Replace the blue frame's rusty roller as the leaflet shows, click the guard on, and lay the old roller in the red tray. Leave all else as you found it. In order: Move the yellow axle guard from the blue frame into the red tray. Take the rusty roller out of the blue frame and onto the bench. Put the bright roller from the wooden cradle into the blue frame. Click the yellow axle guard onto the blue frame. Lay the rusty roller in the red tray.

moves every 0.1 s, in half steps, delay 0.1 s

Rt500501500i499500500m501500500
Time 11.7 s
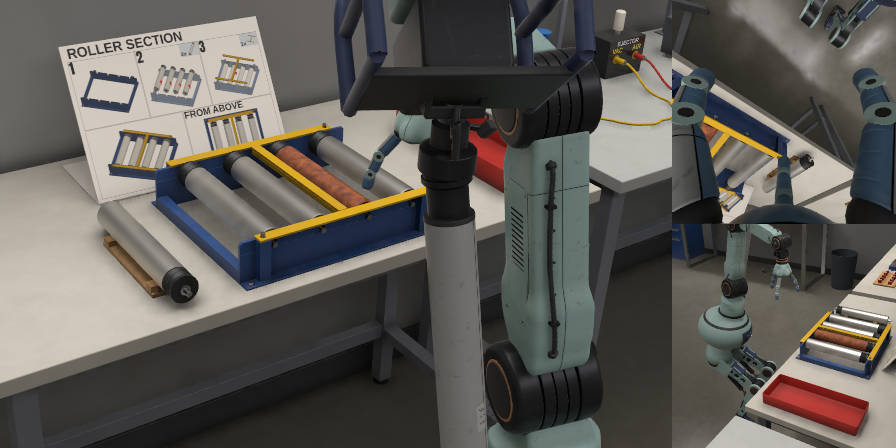C529 R541681608500600500427500432142t500418647i571541647m429541647e562609524

R479502483500502500500t500512500i490494500m510494500
R448506459500506500500
R425510442500508500500t500511499i491495499m509495499
R420510439500508500500t500507499i491495499m509495499
R420510439500508502500t500506500i490495500m510495500
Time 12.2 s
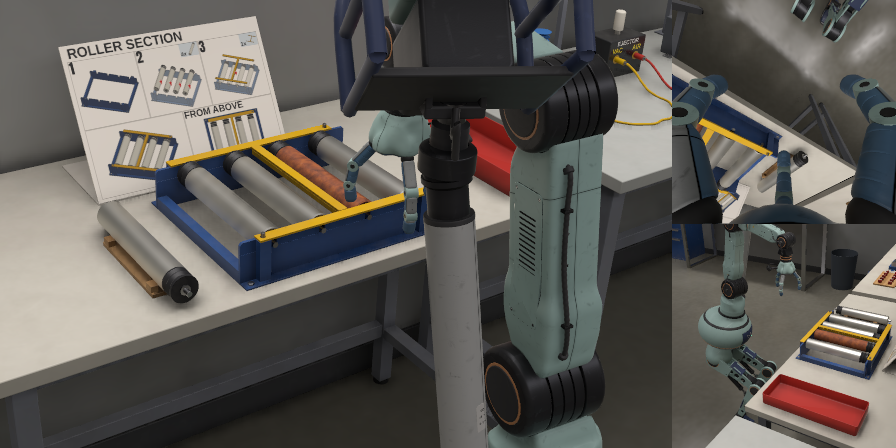C529 R529683599501600501424501435121t500431647i560534647m440534647e565609521

R420510439498508502500t500505500i490494500m510494500
R420510439498508502500t500505500i489494500m511494500
R420510439498506500500t500507500i490494500m510494500
R420510439498506502500t500508500i490494500m510494500
R421510441498508502500t500509500i490494500m510494500
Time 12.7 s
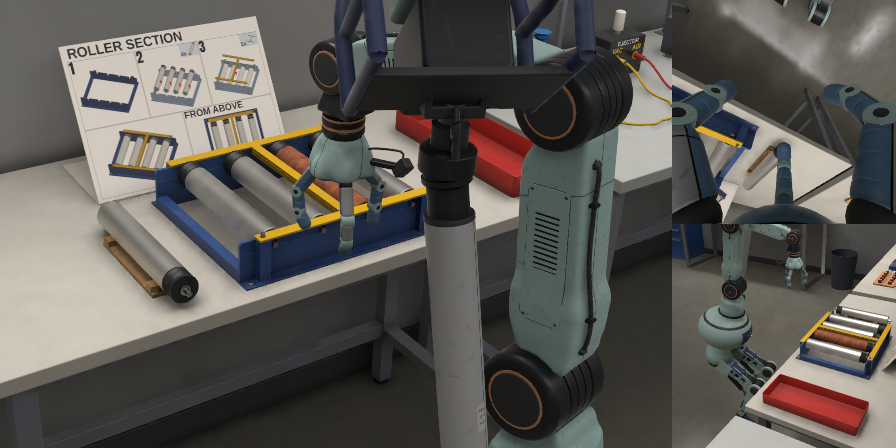C529 R507685582501600501420501440092t500441646i544526647m456526647e570609522

R427510444498508502500t500509500i490494500m510494500
R434508449498506502500t500509500i490494500m510494500
R455506466498504502500t500510500i490494500m510494500
R480502485t500512500i496497500m504497500
Rt500512500i496497500m504497500
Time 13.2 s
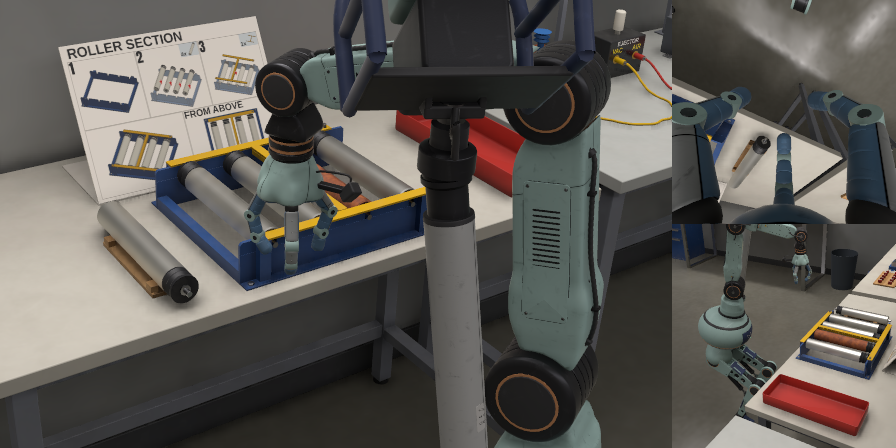C529 R491687570500600501417501445063t500454647i531518647m469518647e567609528

Rt500512500i497498500m503498500
Rt500503499i493496498m507496498
Rt500503500i498499500m502499500
Rt500507498i492496497m508496497 B502498500
Rt500516496i483491493m517491493 B505495500
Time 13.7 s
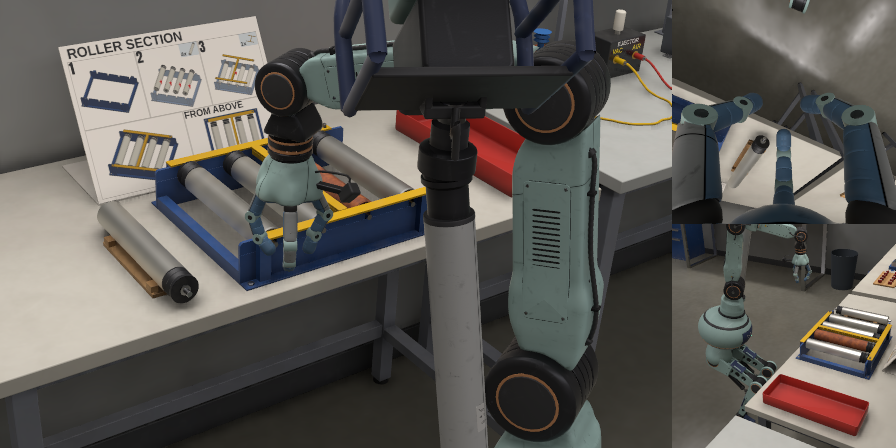C529 R491687569500600500416500445044t500467646i525514646m475514646e567609528

Rt500501500i499500500m501500500 B508491500
Rt500496502i507504503m493504503 B511487500
B515483500
B519480500
B521477500
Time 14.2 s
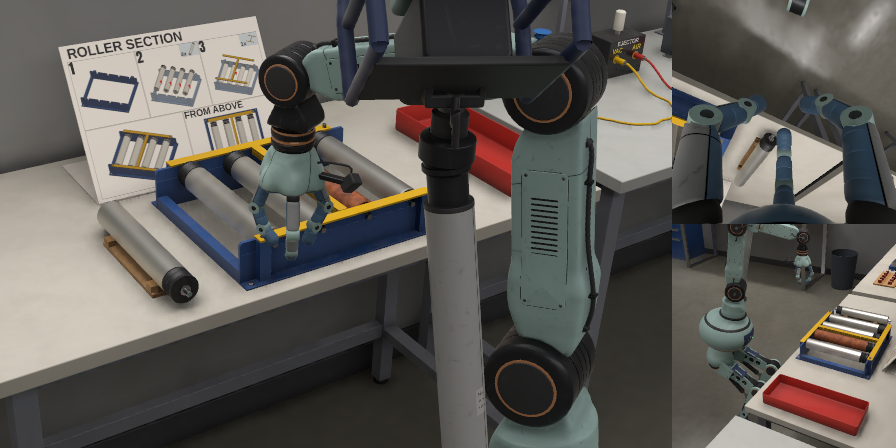C529 R492687576500600500416500445040t500471646i524514646m476514646e567609536

B524473500
B526470500
B529468499
B531467499
B532465500
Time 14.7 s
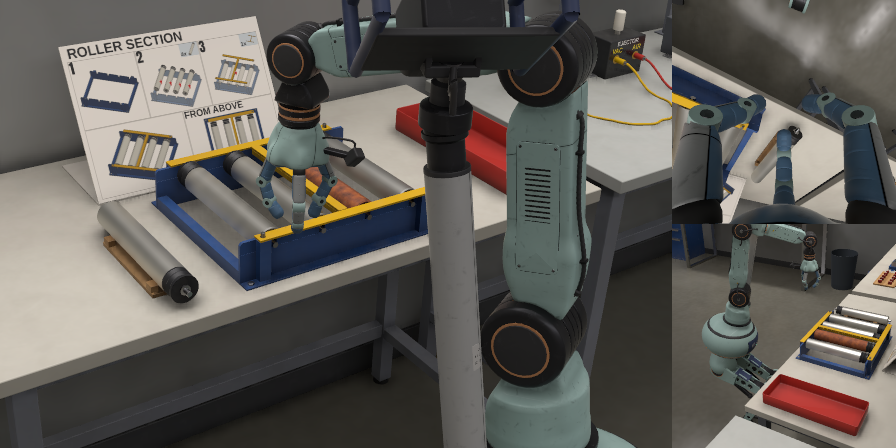C529 R493687599500600500416500445044t500470647i526515647m474515647e569609556

B533463500
B534462500
B535461500
B535461500
B534462500
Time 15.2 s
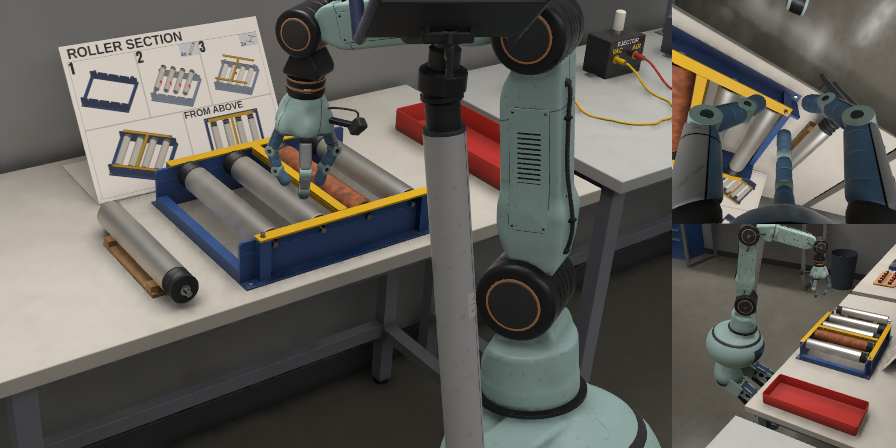C529 R496687627500600500416500445044t500470647i526515647m474515647e571609583

B534463500
B533464499
B532465499
B530467500
B528469500
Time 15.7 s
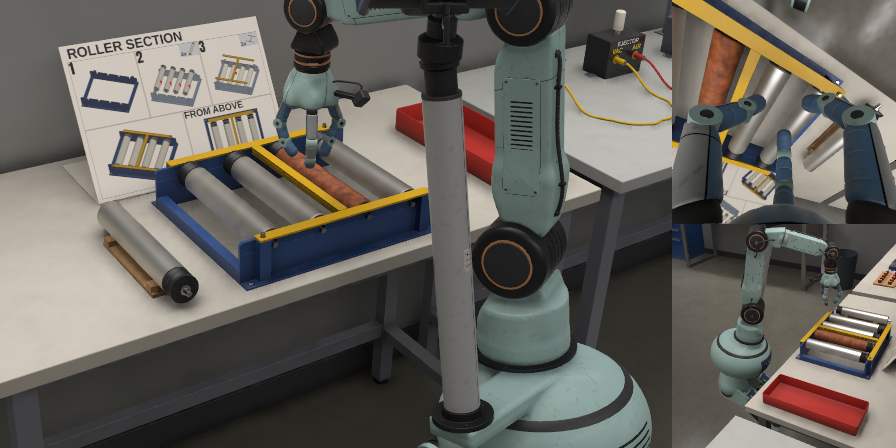C529 R498687654500600500416500445044t500470647i526515647m474515647e573609610

B525471500
B523474500
B521478500
B518481500
B514484500
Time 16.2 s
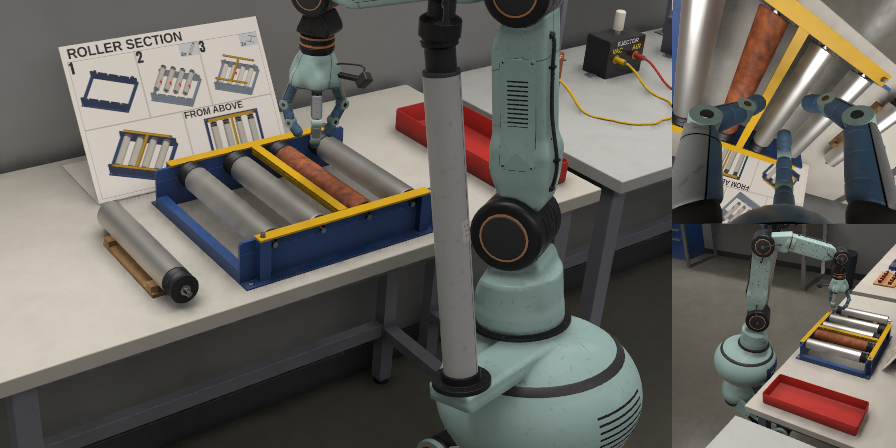C529 R499687672500600500416500445044t500470647i526515647m474515647e575609630

B511488500
B507492500
B504495500
hold
hold
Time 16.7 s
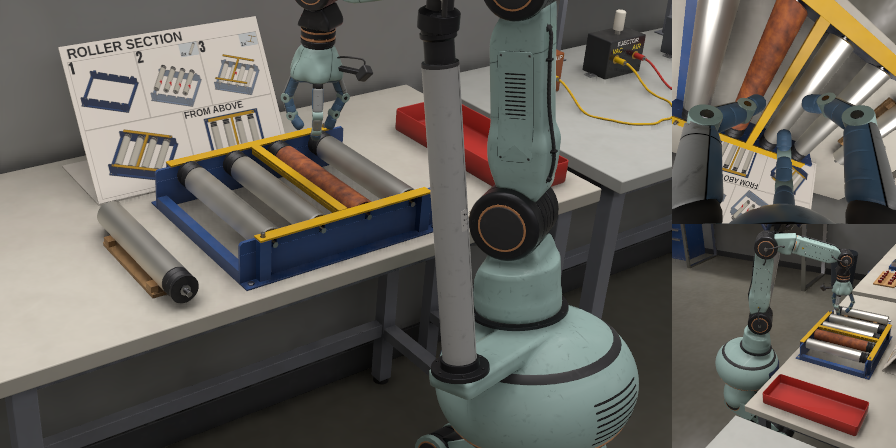C529 R500687680500600500416500445044t500470647i526515647m474515647e576609638

hold
hold
hold
R484534512t500501500i499500500m501500500
R467566525t500506498i492495497m508495497
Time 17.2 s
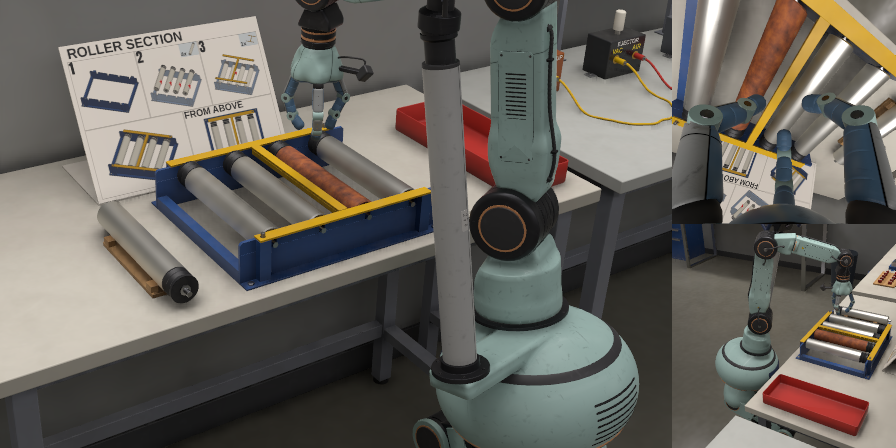C529 R500688680500600500416500445044t500470647i526515647m474515647e576609638

R464574529t500503500i497498500m503498500
R471566524t500508498i490494497m510494497
R478560517t500498501i502501501m498501501
R486554512t500499501
R491552507
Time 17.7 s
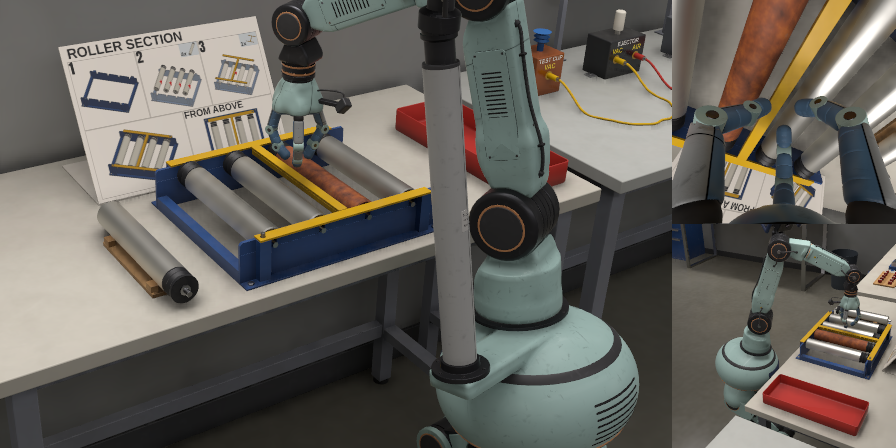C529 R492707686500600500416500445031t500475646i519511645m481511645e563612645

R494550503
R498540500
R500530500
R502516500
hold
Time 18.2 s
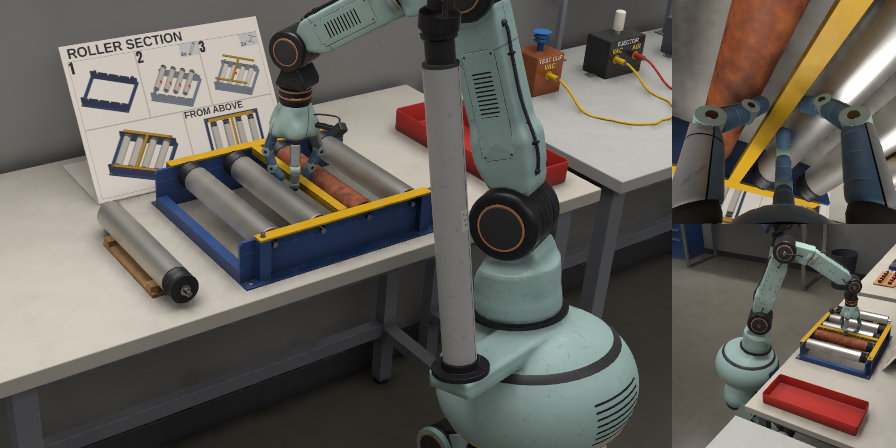C529 R491717687500600500416500445036t500474647i523512646m477512646e558614648

Rm500502501
Ri500502501
Rt500505500i496499501m504499501
Rt500512500i490496500m511495500
Ri489495500m511495500
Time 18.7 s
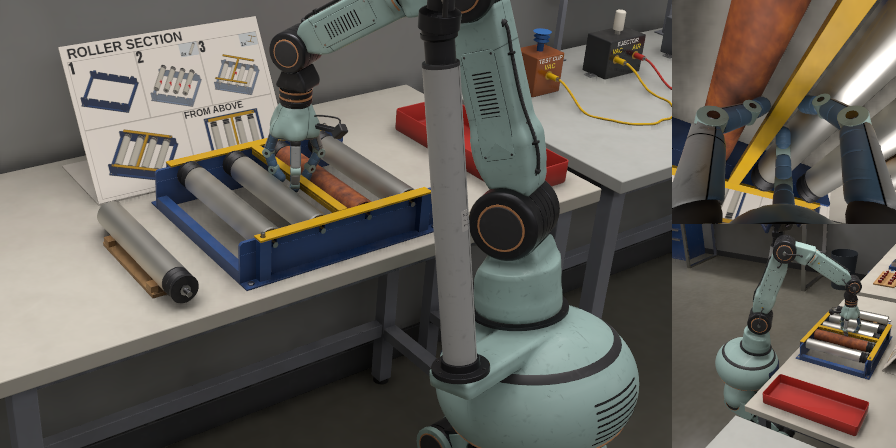C529 R491718687500600500416500445032t500477647i521512647m478511647e558614648

Rt500502498i497499498m503499498
Rt500508494i492495494m508495493
Rt500517489i484489487m517488486
Rt500522488i481487486m520487486
R498494500i486488490m514488490
